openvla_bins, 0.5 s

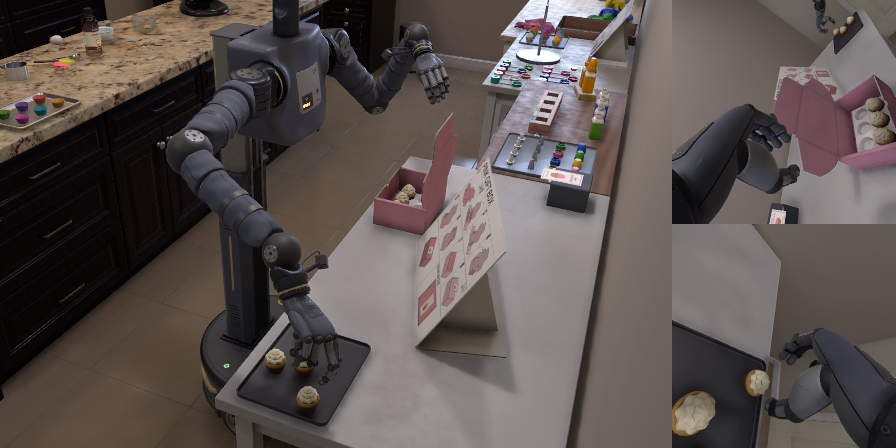R -47 267 1242, -18 95 26, 75 30 -59, 55, tips 15 12 124, 23 82 125, 7 82 125, -9 40 66, -21 39 59. L 280 -360 1940, 31 94 12, 8 -15 99, 32, tips 15 -23 124, 21 -70 125, 4 -71 125, -12 -71 121, -28 -73 109. Base. Camera 964, 3 -86 -52

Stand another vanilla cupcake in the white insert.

125 138 124 128 128 128 148 128 128 128 128 128 128 128 128 128 128 128 128 128 128 128 128 128 128 128 128 128 86 128 128 128 128 128 128 128 128 128 128 128 128 128 128 128 128 128 128
